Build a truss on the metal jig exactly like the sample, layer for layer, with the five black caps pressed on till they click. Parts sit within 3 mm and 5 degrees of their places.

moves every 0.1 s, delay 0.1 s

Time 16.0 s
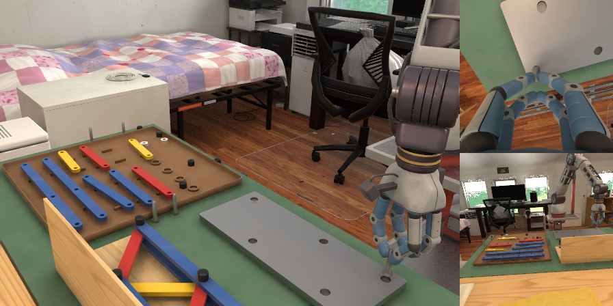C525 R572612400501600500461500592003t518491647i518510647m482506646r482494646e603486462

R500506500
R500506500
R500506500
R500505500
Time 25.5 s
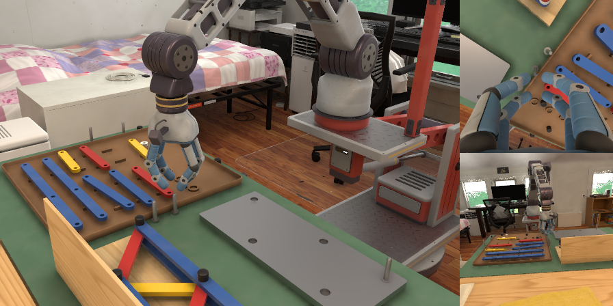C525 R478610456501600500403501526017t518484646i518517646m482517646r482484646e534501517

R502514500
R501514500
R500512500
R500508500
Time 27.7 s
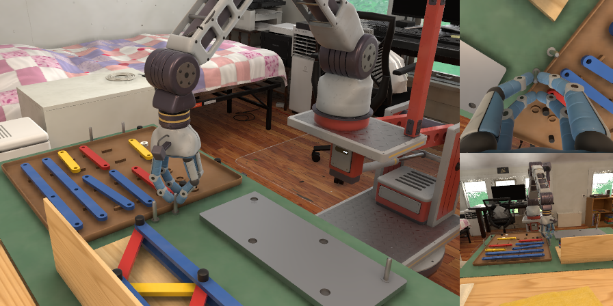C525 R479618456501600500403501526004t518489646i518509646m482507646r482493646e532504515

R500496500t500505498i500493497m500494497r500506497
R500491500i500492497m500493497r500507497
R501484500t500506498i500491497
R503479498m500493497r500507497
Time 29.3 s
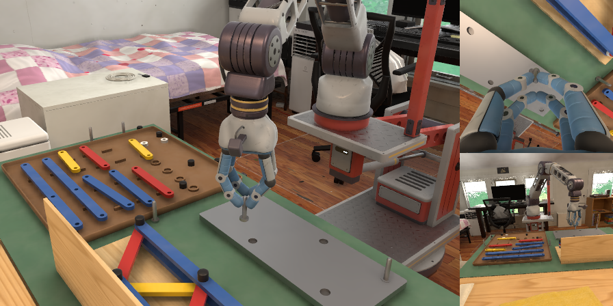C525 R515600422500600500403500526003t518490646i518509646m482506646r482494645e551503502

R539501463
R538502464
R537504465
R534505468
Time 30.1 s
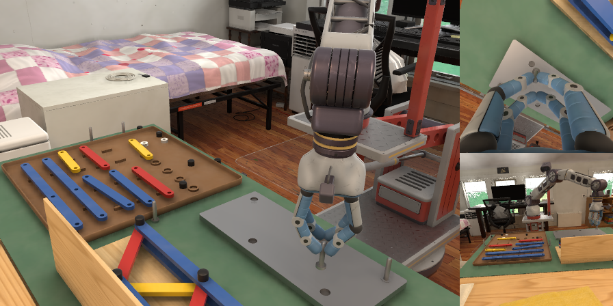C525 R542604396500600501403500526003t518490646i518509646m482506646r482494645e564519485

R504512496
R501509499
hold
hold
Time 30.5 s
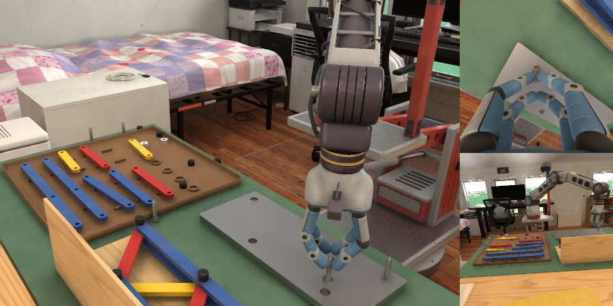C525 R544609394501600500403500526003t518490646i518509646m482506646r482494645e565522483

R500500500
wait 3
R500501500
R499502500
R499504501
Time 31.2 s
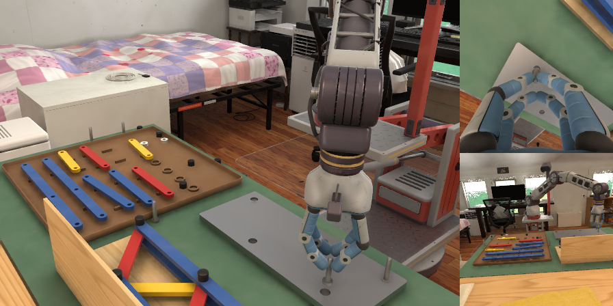C525 R543609394501600500403501526003t518490646i518509646m482506646r482494645e565523483

R499505501
R500505500
R500506500
R500506500
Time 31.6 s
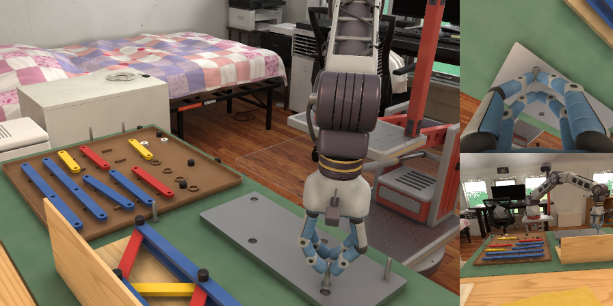C525 R543611394501600500403501526003t518490646i518509646m482506646r482494645e564523483

R500506500
R500506500
R500506500
R500505500
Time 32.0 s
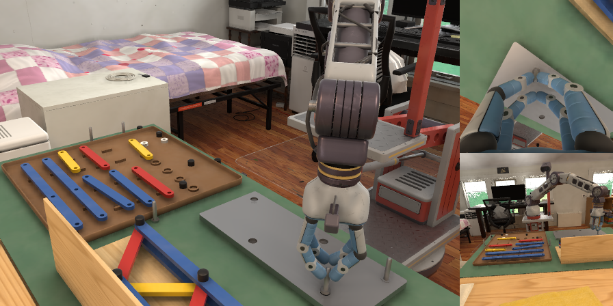C525 R543614395501600500403501526003t518490646i518509646m482506646r482494645e564524482

R500504500
R500503500
hold
R500500500
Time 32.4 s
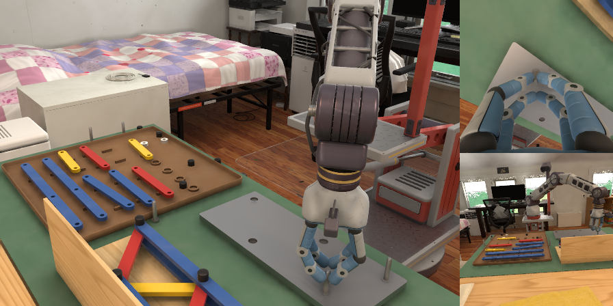C525 R543615394501600500403501526003t518490646i518508646m482506646r482494645e564524482

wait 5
Ri500490496
R501500500t500503498i500495498m500496498r500504498
Rt500499500i500499500m500500501r500500501
Ri500501500m500501500r500499500
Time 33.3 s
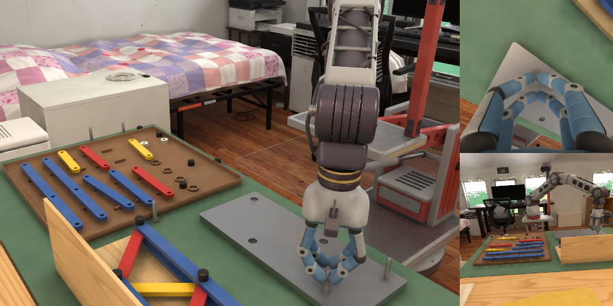C525 R543615394501600500403501526004t518489646i518509646m482506646r482494645e564524482

hold
Rt500499500i500501500m500501499r500499499
Ri500502500m500502500r500498500
Rt500495500i500506500m500506500r500494500
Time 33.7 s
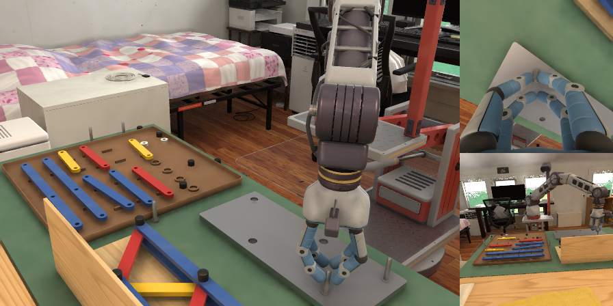C525 R543615394501600500403501526007t518488646i518510647m482508646r482492645e564524482

Rm500508501r500493501
Rt500497500r500494501
Rr500496501
Rm500502500
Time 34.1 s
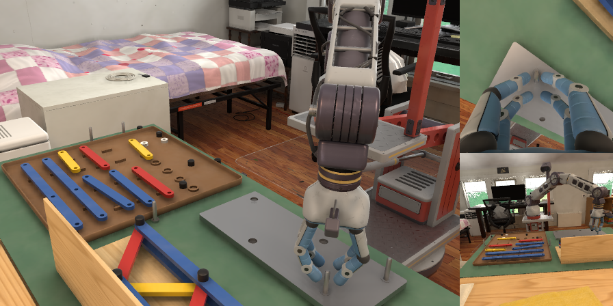C525 R543615394501600500403501526017t518483646i518516647m482515647r482485646e564524482

hold
Rr500499500
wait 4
R499500500
hold
hold
hold
R500496500
R500491500500499500500
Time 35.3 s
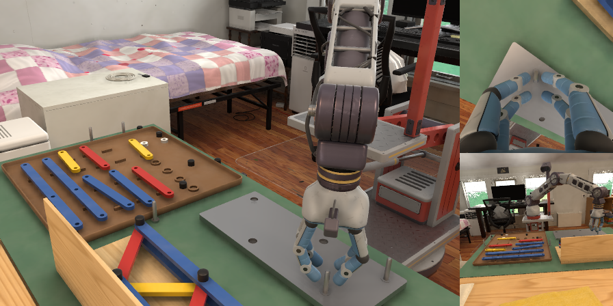C525 R543615394501600500403501526017t518483646i518516647m482516646r482484647e564525482

R500484501
R498480502500498500500
R491479506500495500500
R482482511500493500500
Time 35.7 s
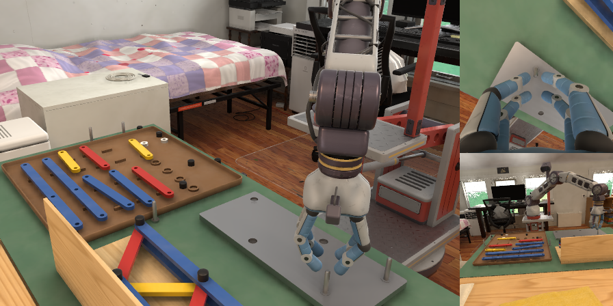C525 R543609395501600500403501524017t518483646i518516647m482516646r482484647e564522483

R472486519500490500500
R465490524500488500500
R459492528500487500500
R456494530500486500500
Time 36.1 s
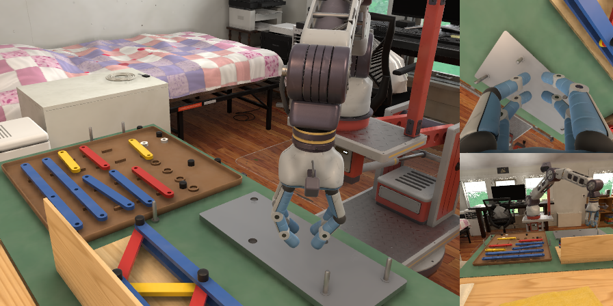C525 R530602403501600500400501508017t518483646i518516647m482516646r482484647e558513491

R454497531500485500500
R454498531500485500500
R454500532501486500500
R454499532500486501500
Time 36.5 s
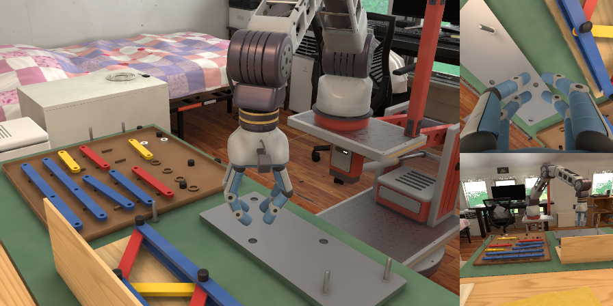C525 R514601415501600499401501489017t518483646i518516647m482516646r482484647e551509497

R454501531500485501500
R454500531500485500500
R454501531501485500500
R454501532500485500500
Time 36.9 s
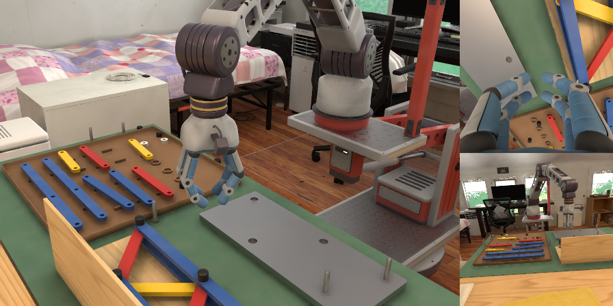C525 R494601428501600499405500468017t518483646i518516647m482516646r482484647e542507504

R456503530500486500500
R458505529500487500500
R464507525500488501500
R470509521500490501500
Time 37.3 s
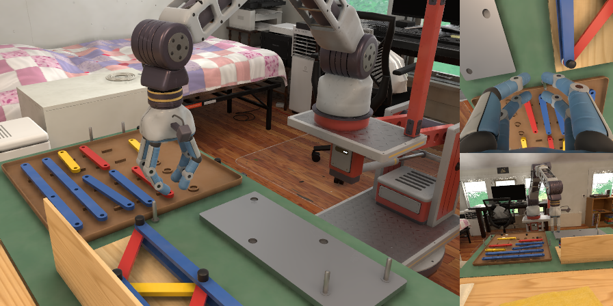C525 R474603443501600499415501447017t518483646i518516647m482516646r482484647e531509511

R479513514501492500500
R487515508501495500500
R494512503500497501500
R499509501
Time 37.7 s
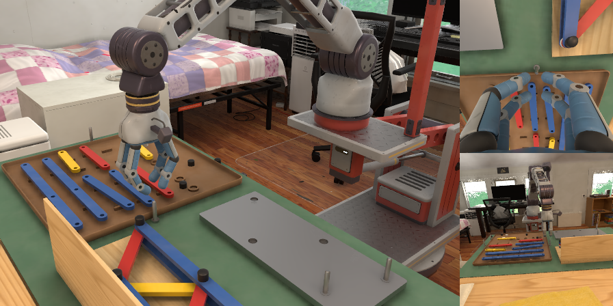C525 R466607448501600500421501439017t518483646i518516647m482516646r482484647e527512512

R501505500500500500500
hold
R500500500
hold
hold
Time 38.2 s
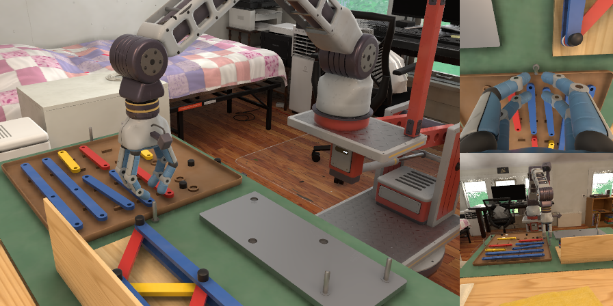C525 R466610448501600500421500439017t518483646i518516647m482516646r482484647e526512511

R500505500
R500510500
R500514500
R501515500
R501513500
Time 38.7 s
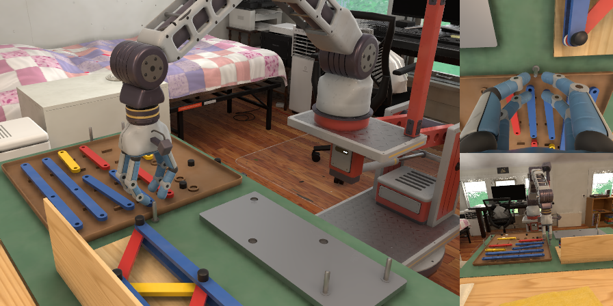C525 R466613448501600500421500439017t518483646i518516647m482516646r482484647e526514511

R500509500
R500504500
R500502500
hold
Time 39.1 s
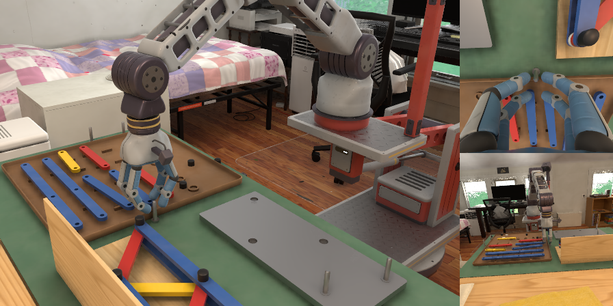C525 R466617448501600500421500439017t518483646i518516647m482516646r482484647e525515510

hold
Rt500503500i500497500m500497500r500503500
Rt500505500i500495500m500495500r500505500
Rr500505500
Rt500505500i500495500m500495500r500505500
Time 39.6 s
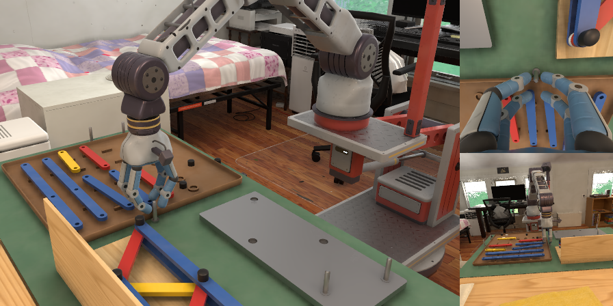C525 R466617448501600500421500439010t518487646i518513647m482513647r482487647e525515510

Rt500504500i500495500m500495500r500505500
Rt500505500i500495500m500495500r500505500
Rt500499500i500500499m500495500r500505500
Rt500502499i500496498m500498499r500502499
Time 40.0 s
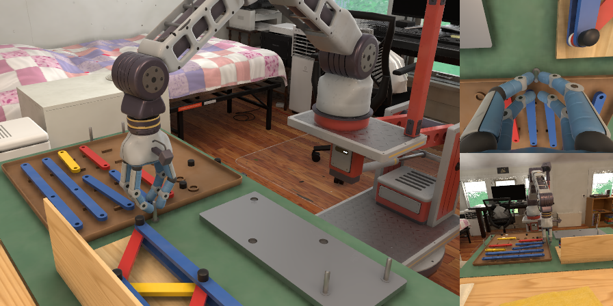C525 R466617448501600500421500439005t518490647i518511647m482508647r482492647e525515510

Rt500504498i500493497m500496498r500504498
Rt500505498
Rt500505498r500504498
hold
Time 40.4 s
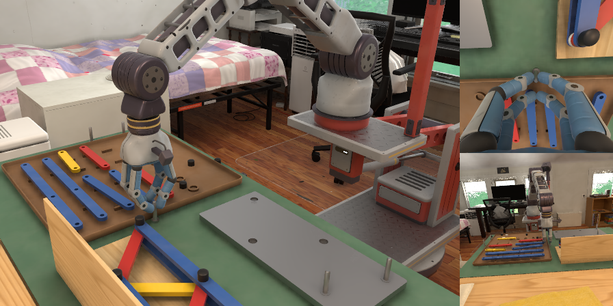C525 R466617448501600500421500439004t518490647i518510647m482507646r482493646e525515510

hold
R500496500t500508497i500489496m500492496r500508496
R500491500t500509496i500487495m500490495r500510495
R501483500
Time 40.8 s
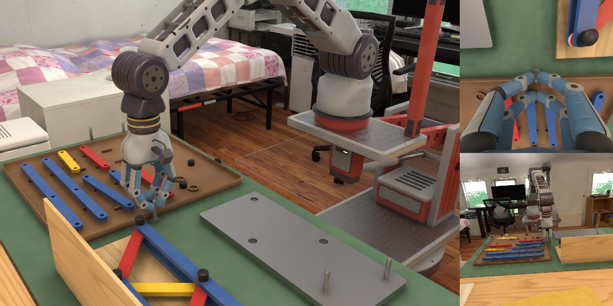C525 R466616448501600500421500439003t518491647i518510647m482506646r482494646e525515510

R504478499
R513475497
R523477494
R534480491
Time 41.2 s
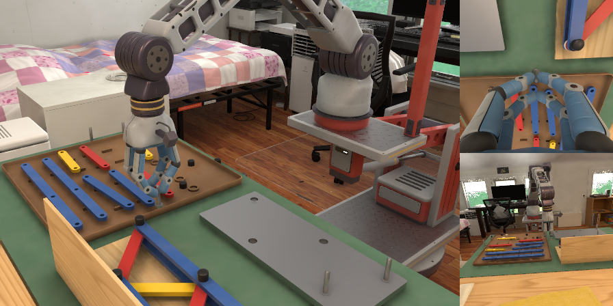C525 R471606447500600499421500439003t518491646i518509647m482506645r482494645e530508512

R543485489
R549489487
R552493486
R553496486
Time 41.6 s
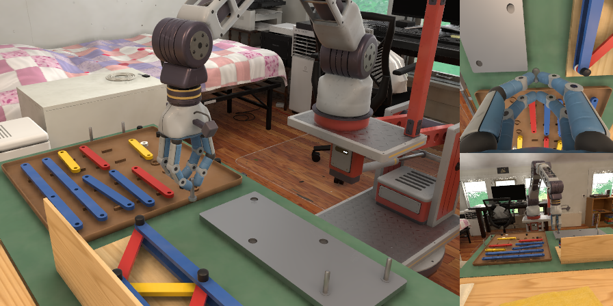C525 R491601442500600500421500439003t518491646i518509647m482506645r482494645e541500511

R553498486
R553499487
R553500486
R553501487
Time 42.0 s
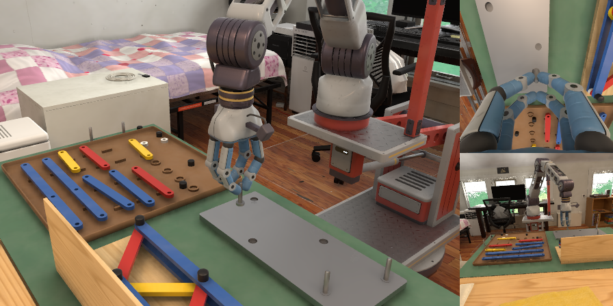C525 R513601436500600500421500439003t518491646i518509647m482506645r482494645e553495510

R552502486
R550502487
R548505488
R541506490
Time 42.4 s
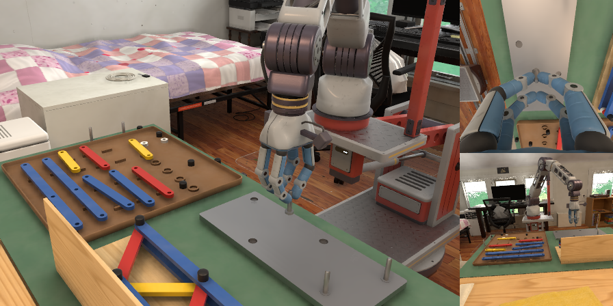C525 R534602430500600500421500439003t518491646i518509647m482506645r482494645e563493507

R533509491
R523511494
R514514496
R506512498
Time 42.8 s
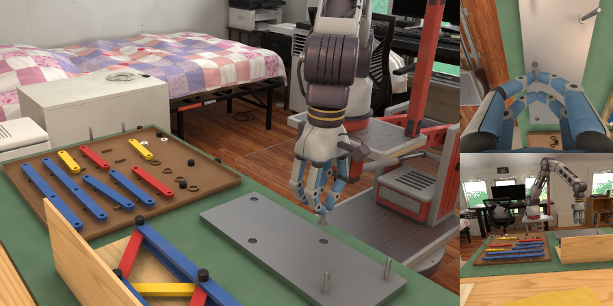C525 R545606428500600500421500439003t518491646i518509647m482506645r482494645e567494505

R502509500
R500504501
hold
hold
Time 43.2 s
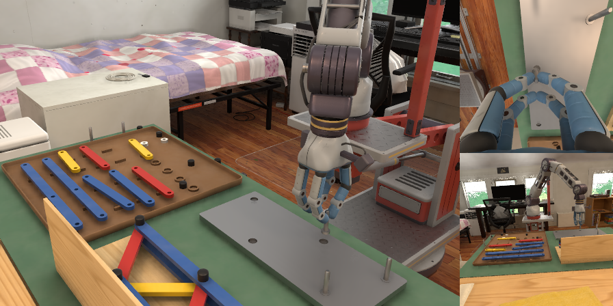C525 R545609427501600500421500439003t518491646i518509647m482506645r482494645e567496503

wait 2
R500501499
R499502498
R499504499
R500505500
R500506500
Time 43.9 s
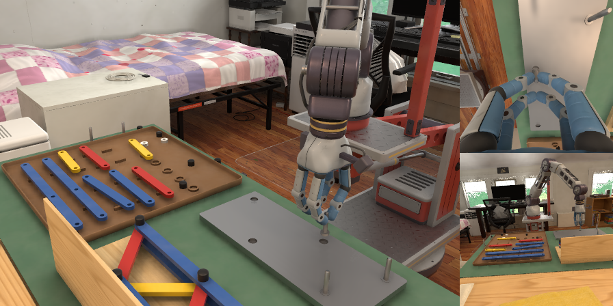C525 R545610427501600500421500439003t518491646i518509647m482506645r482494645e567496503

R500506500
R500506500
R500506500
R500506500
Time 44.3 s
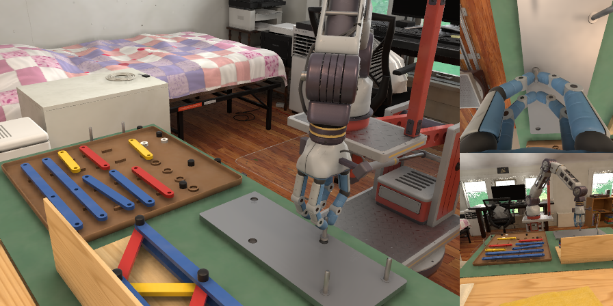C525 R545612427501600500421500439003t518491646i518509647m482506645r482494645e566497502

R500505500
R500505500
R500504500
R500503500
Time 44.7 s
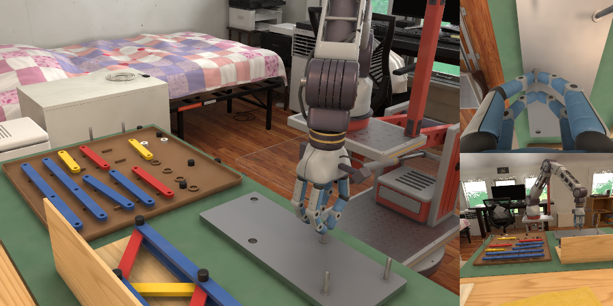C525 R545615427501600500421500439003t518491646i518509647m482506645r482494645e566498501

R500500500
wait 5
Rt500505498i500491497m500494498r500506498
Rt500501499i500498499m500499499r500502499
Rt500499500i500501500m500501500r500499500
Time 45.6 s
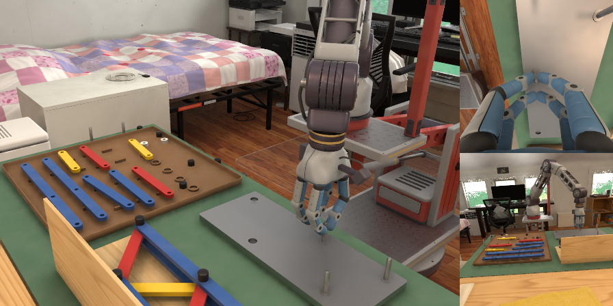C525 R545615427501600500421500439003t518491646i518509647m482506646r482494646e566498501

hold
Ri500501500m500501500r500499500
Rt500499500i500501500r500499500
Rt500496500i500504500m500503500r500497500
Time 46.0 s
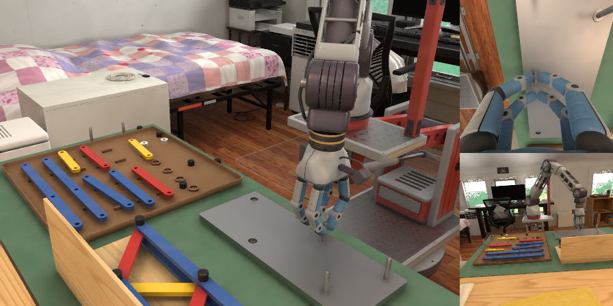C525 R545615427501600500421500439006t518489647i518511647m482508646r482493646e566498501

Rt500493500i500506499m500507500r500493500
Rt500495500i500505500m500507501r500493501
Rt500498500m500506501r500494501
Ri500501500
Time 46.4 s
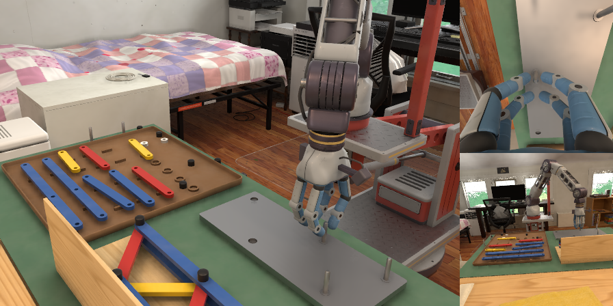C525 R545615427501600500421500439017t518483647i518516647m482513646r482487646e566498501

hold
hold
R500496500r500499500
R500491500
R500483500
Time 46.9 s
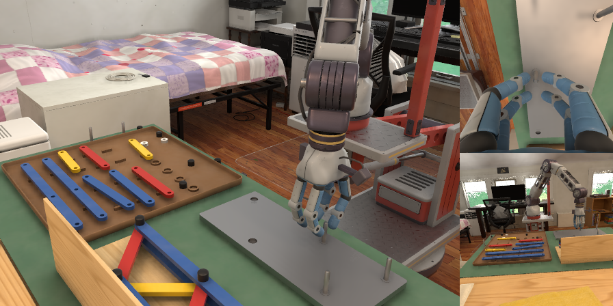C525 R545615427501600500421500439018t518483647i518517647m482516647r482484647e566498501

R498478502
R493477508
R486481515
R478484524
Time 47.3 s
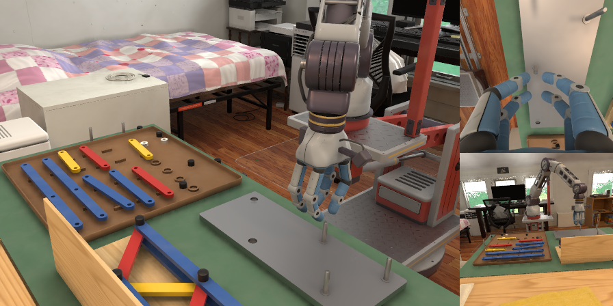C525 R544606428500600500421500439018t518483647i518517647m482516647r482484647e567494505

R472487531
R466491536
R464494539
R463497540
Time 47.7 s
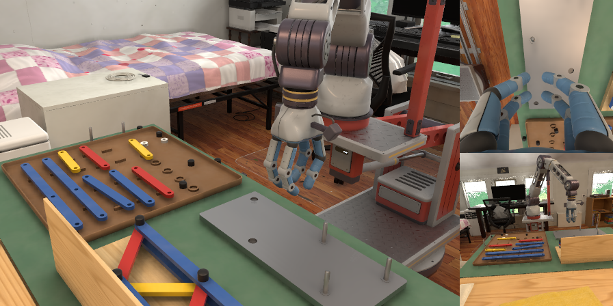C525 R531601443501600499421500439018t518483647i518517647m482516647r482484647e561487517

R463498541
R463499541
R463499541
R462500540
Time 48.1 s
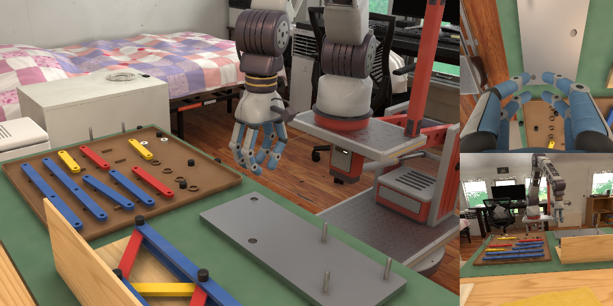C525 R518600458501600499421500439018t518483647i518517647m482516647r482484647e557484524

R462500540
R463500541
R463500541
R463500541
